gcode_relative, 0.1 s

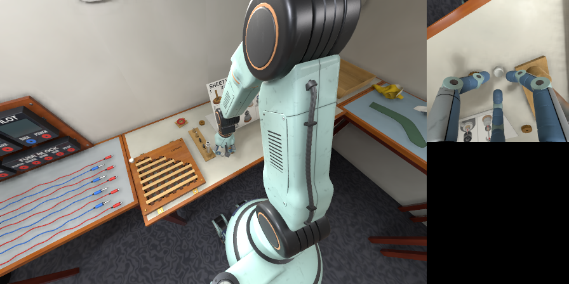R 336 -49 53, 0 0 -100, 81 58 0, 33, tips 0 -24 147, 21 12 147, -21 12 147. Base. Camera 34 176 693, 48 -27 -83, -48 -88 0

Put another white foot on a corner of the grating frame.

G91 G1 X-0.8 Y0.5 Z-10.0 A0.0 B0.0 C0.0 S32.7
